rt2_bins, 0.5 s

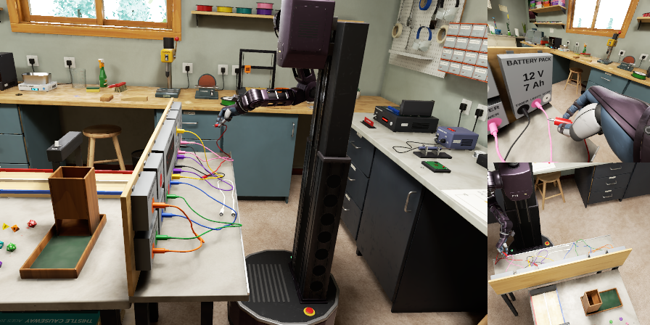R 327 -179 176, 54 17 -83, 41 -91 8, 3, tips 13 28 105, 14 48 106, 5 38 54, -8 36 48, -19 35 44. Base. Camera 348 1328 611, -9 -92 -38, -100 7 6

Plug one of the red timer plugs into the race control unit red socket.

0 128 128 128 128 128 128 255 128 128 128 128 128 128 128 128 128 128 128 128 128 128 128 127 165 128
